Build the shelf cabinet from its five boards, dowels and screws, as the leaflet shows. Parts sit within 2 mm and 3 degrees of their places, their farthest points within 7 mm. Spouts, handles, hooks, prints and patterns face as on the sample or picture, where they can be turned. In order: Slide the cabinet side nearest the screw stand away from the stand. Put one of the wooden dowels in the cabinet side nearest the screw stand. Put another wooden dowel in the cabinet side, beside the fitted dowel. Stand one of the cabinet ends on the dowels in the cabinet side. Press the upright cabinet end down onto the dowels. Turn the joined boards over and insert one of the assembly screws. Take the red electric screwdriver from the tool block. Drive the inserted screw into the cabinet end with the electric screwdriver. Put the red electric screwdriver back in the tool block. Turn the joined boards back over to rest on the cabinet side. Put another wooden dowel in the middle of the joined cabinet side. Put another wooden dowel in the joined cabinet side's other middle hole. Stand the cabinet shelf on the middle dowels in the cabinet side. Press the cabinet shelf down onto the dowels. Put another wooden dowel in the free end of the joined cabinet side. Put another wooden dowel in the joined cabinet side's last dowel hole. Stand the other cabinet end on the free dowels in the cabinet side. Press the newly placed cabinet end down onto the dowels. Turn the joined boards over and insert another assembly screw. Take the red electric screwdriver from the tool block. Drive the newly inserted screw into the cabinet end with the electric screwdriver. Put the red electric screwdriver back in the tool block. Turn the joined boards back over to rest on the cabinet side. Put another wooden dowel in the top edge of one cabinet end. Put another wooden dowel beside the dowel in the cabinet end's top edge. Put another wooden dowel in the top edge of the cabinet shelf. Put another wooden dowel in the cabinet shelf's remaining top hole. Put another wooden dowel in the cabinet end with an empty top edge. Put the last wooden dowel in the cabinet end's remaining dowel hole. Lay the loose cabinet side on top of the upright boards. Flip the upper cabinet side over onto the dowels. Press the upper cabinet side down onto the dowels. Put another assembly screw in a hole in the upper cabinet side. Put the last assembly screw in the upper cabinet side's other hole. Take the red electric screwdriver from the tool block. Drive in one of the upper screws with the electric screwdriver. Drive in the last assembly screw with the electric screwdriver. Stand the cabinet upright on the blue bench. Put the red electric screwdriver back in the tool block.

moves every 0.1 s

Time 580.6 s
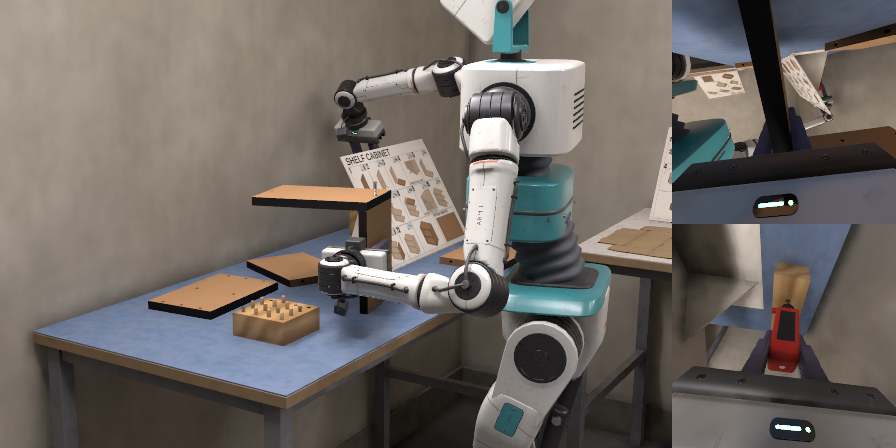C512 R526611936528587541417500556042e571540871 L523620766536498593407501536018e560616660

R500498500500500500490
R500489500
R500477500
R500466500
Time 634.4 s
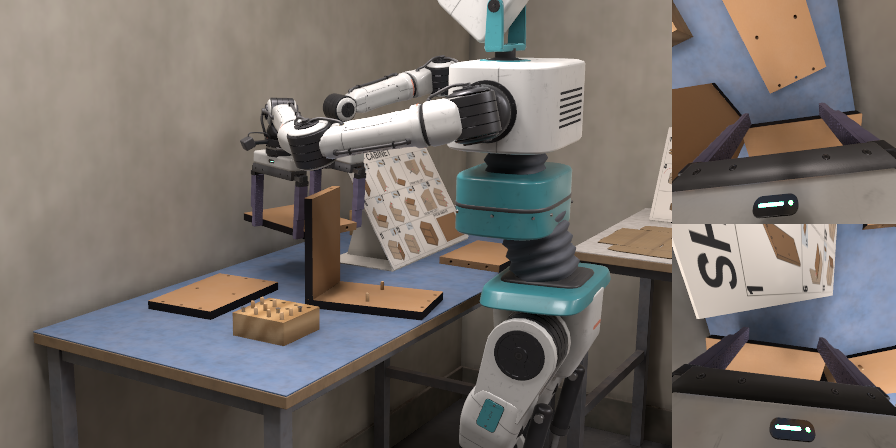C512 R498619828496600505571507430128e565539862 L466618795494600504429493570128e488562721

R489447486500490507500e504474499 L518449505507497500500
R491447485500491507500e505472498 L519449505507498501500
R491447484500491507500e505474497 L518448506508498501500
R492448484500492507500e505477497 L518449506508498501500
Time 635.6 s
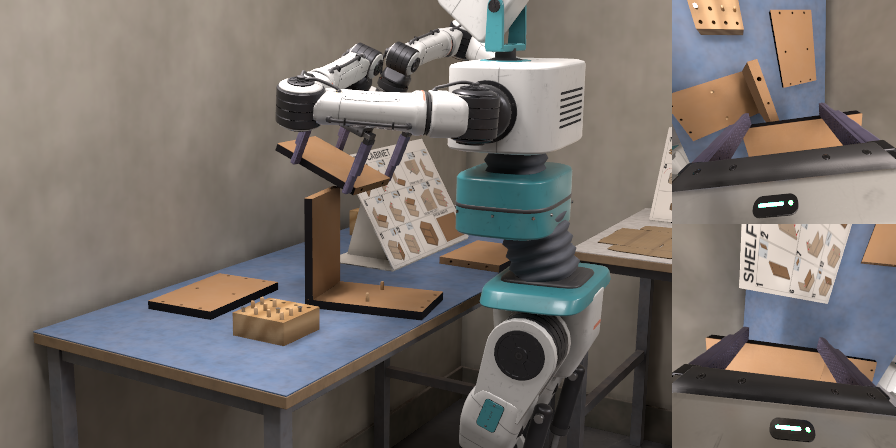C512 R516589816466592522579540454128e577516865 L492588776464592518421460546128e483540699

R525522465500491508500 L545523492508501504500
R518516469499491507500 L538517497507501503500e499503506
R511511473498492505500 L529511502506502501500e500493507
R502504479 L519504508e500493504
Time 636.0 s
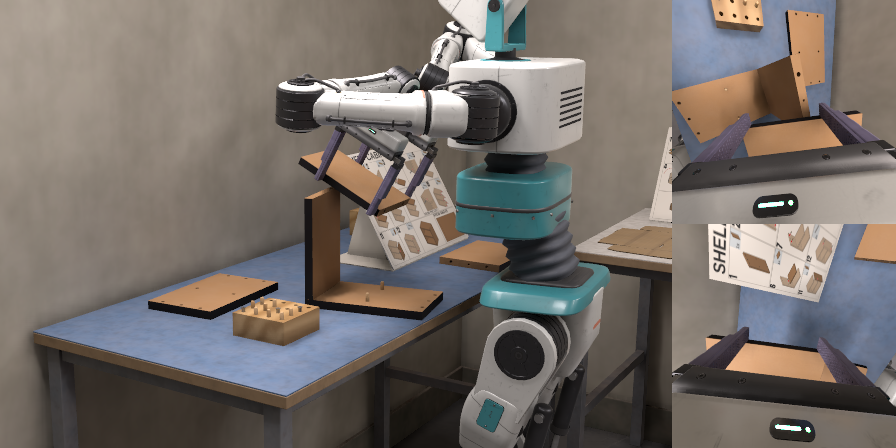C512 R525596810459588524578547459128e574517863 L504596769458588520422453542128e483541699

R496499482
R494497484
L508497515
B499500500
B493500499
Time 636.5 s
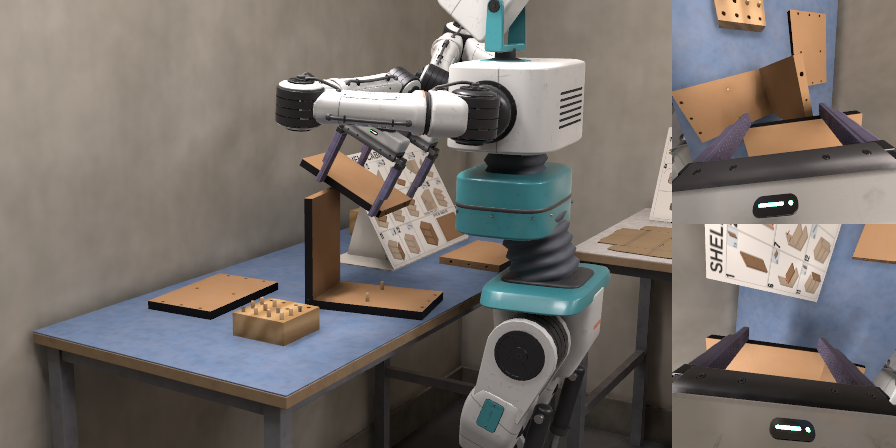C512 R525596810460589523578546458128e574518863 L504596769458589519422454542128e483540699

R493497484 B482500498
B469500496
B458500495
B449500494
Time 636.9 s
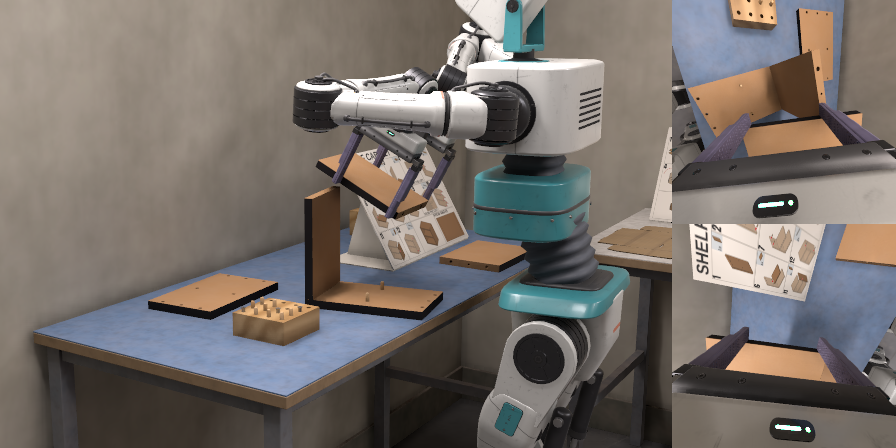C512 R537597805461589524578546458128e586518858 L515596764459589520422454543128e493541695

B443500493
B439501492
B438501492
B440500493
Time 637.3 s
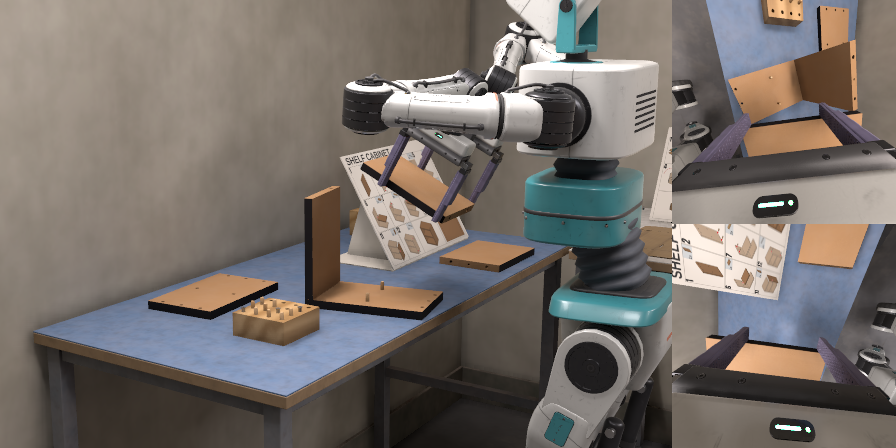C512 R562596793461589525577546456128e612518845 L539596753459589521423454544128e515540685

B445500494
B452500494
B462501495
B473500496
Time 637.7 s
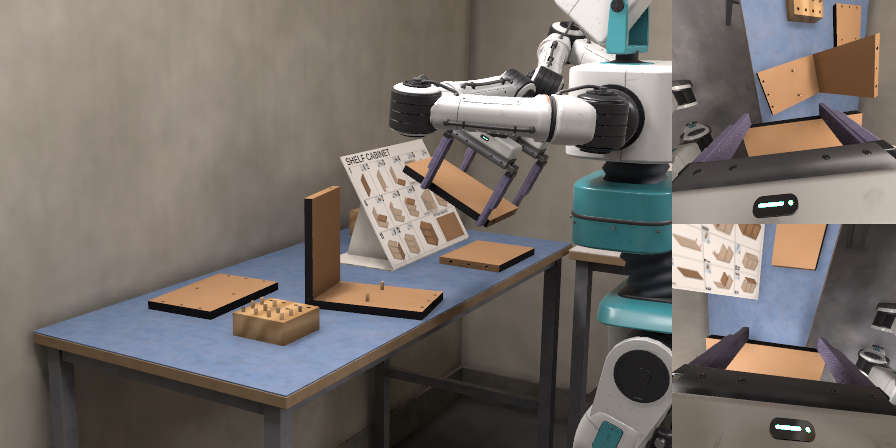C512 R581596785461589526576546455128e633518835 L557596745459589522424454546128e534540676

B485500498
hold
hold
hold
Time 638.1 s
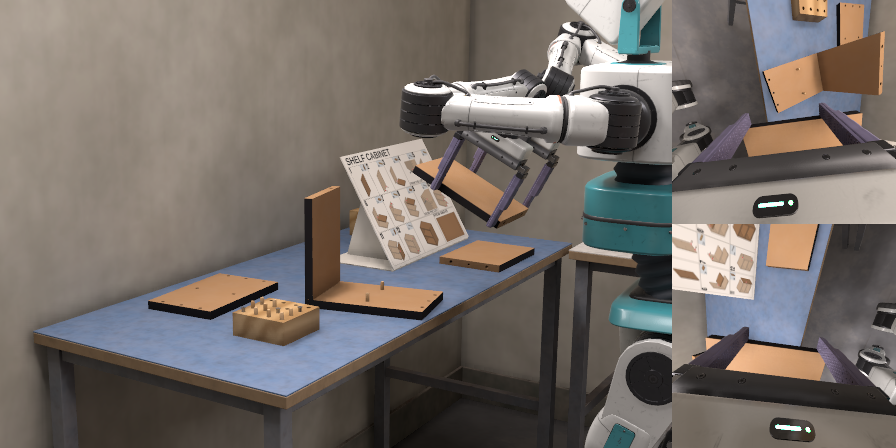C512 R585596782461589526576546454128e637518833 L562596743459589522424454546128e537540674

hold
hold
hold
hold
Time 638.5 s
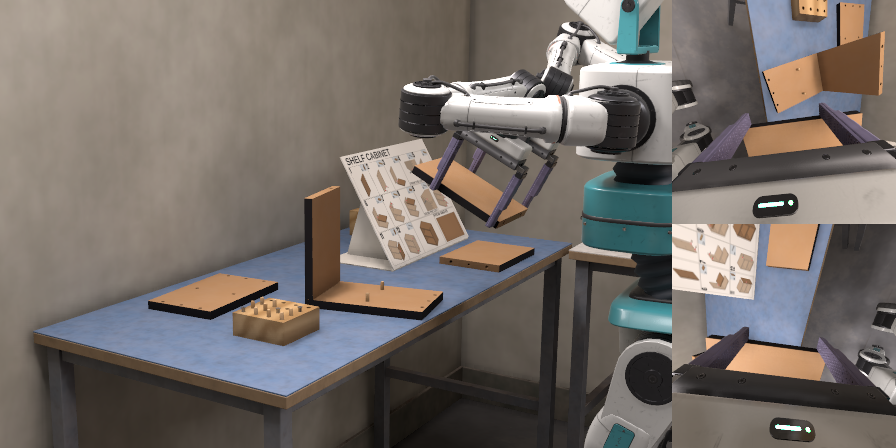C512 R585596782462589526576546454128e637518833 L562596743459589522424454546128e537540674

R481497484 L498497513
R469497482497494504500 L486497512505505500500
R457501481500493508500 L474501510508504504500
R450505481503492512500 L468505509510503508500
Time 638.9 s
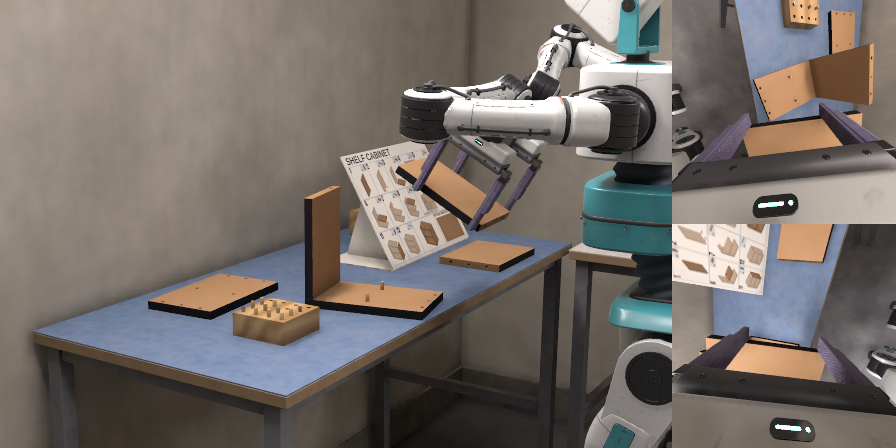C512 R574598781457586528574552457128e632519830 L551597742455586524426449544128e536542667

R452508482505491517500 L471508510512503513500
R458510483507490520500 L476510511513502517500
R462510484508490521500 L481510512513502519500
R463510484508490521500 L482509512513503519500
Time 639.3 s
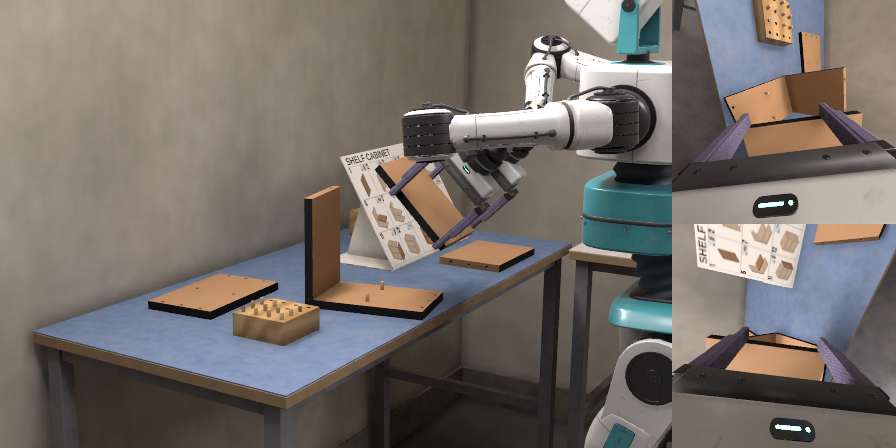C512 R559603781437569536561572467128e621525823 L538602741435569532439428533128e537550659

R463510483508490520500 L482509511512503519500
R463510483509490520500e476522476 L482509511511503519500
R464510483509490520500e478523476 L481509512510503519500
R464509483509489520500e481527476 L481508512510504520500
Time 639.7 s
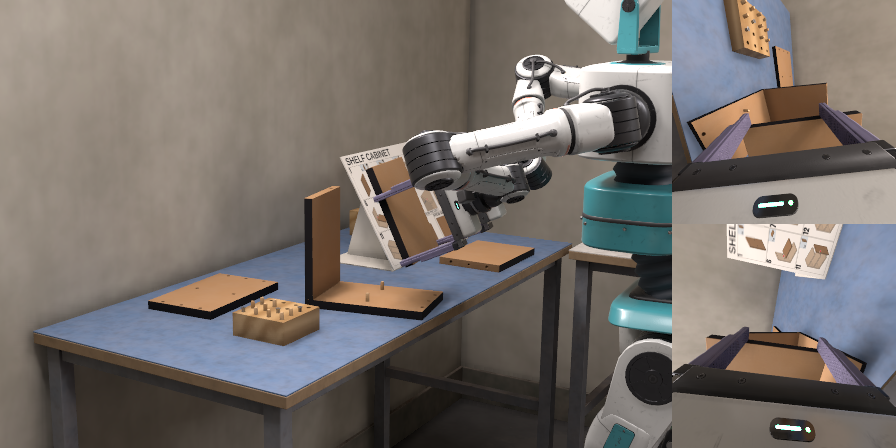C512 R543609782417538541535592484128e611536815 L524609740415538537465408517128e539560657

R464509482509489520500e484532478 L482508512509504520500
R465509482509490519500 L482508511508503520500
R467509482509491518500e496547488 L483508512507503519500e506524508
R471510482509491515500e503551494 L486510512505503517500e507525507
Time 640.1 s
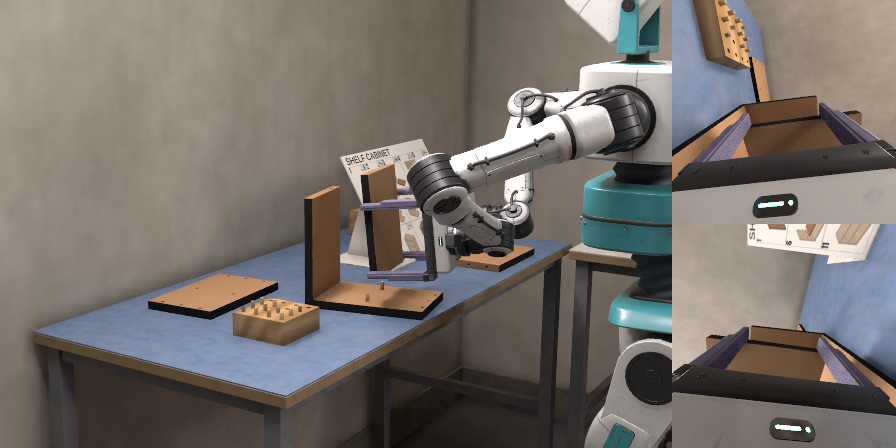C512 R530614781408508539507600497128e608554808 L513614739407508536493400503128e541570658

R481512482507492510500e505539494 L494512514502504511500e506519508
R489512482e504526494 L501511514500505506500e505514505
R494507482503494501500e502513496 L506506514e503508504
L508501514
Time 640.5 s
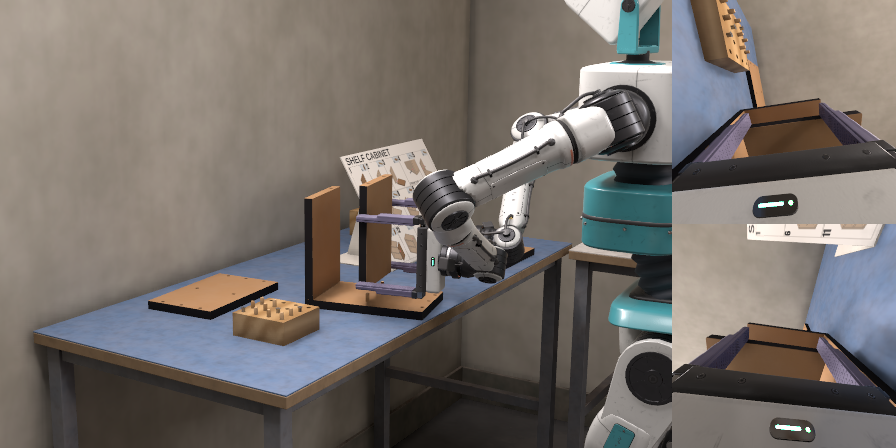C512 R526618781407499538499600500128e610568807 L510618738407499536501400500128e544577659

hold
hold
R497502482503494498500 L508501514
R496505482e501506498 L508505514
R496507483e503510499 L508506515498504501500
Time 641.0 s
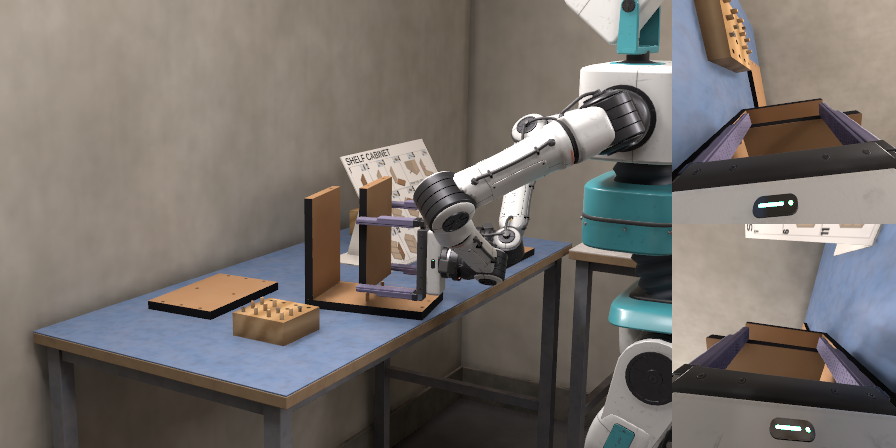C512 R526620781407500537500600500128e611570808 L510620738407500535500400500128e544578659

R497507483e502509497 L508506515
R497507482e502508497 L508506514
R497507482e502508497 L508506514
R497507482e502508497 L508507515
